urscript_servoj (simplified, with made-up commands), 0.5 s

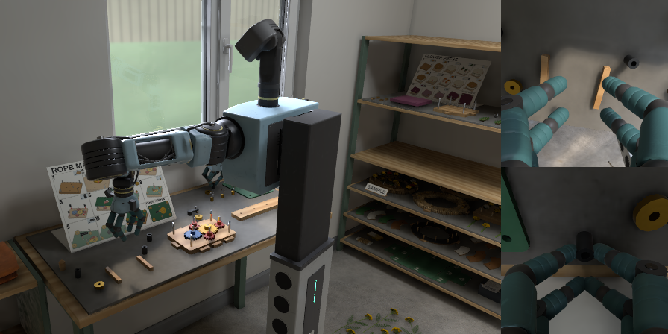R joints 62 48 -87 65 -112 49 125, 600 -365 43, 34 -5 -94, 15 99 0, 11, tips 18 -13 130, 19 14 131, -19 6 127, -19 -5 128. L joints 99 76 -124 124 -103 68 -40, 365 300 128, 0 0 -100, 0 -100 0, 33, tips 19 25 131, 19 -25 131, -19 -25 131, -19 25 131. Torso joints 764. Base. Camera -686 1075 820, 56 -76 -34, -79 -61 4
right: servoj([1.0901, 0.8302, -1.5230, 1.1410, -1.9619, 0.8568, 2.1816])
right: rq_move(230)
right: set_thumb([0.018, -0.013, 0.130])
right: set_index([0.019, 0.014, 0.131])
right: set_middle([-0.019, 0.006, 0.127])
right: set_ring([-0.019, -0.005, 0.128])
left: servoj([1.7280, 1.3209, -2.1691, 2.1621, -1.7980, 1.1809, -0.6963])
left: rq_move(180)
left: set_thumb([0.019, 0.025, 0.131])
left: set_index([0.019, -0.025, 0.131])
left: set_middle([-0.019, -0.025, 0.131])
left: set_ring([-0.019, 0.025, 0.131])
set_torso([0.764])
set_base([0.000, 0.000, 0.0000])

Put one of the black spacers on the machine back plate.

right: servoj([1.1688, 0.9994, -1.5628, 1.5114, -1.9546, 0.9153, 2.0763])
right: rq_move(255)
right: set_thumb([0.018, 0.004, 0.123])
right: set_index([0.019, -0.012, 0.118])
right: set_middle([-0.019, -0.009, 0.119])
right: set_ring([-0.019, 0.010, 0.119])
left: servoj([1.7315, 1.3251, -2.1679, 2.1663, -1.7968, 1.1851, -0.6970])
left: rq_move(178)
left: set_ring([-0.019, 0.026, 0.131])
set_torso([0.762])
set_base([0.000, 0.000, -0.0001])
